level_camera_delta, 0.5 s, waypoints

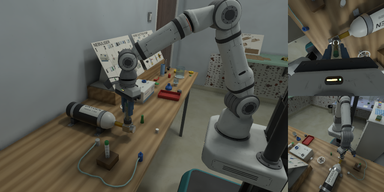R -54 395 639, 0 100 0, -69 0 72, 28. Camera 532, 2 45 89, 100 -4 0

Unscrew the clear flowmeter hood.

R500498500501371499472
